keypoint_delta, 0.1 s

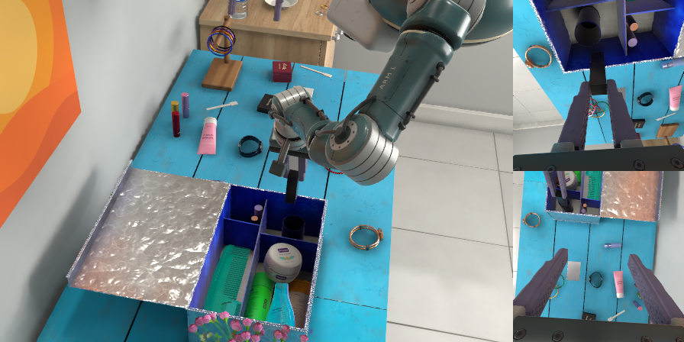R 18 600 1177, -9 91 -41, -98 -1 20, 80. L 105 839 966, 9 94 33, -96 0 27, 21. Camera 1041, 2 65 76, 100 -4 0

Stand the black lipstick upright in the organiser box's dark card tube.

R500500500499500500500500500 L507518478504499499495499500
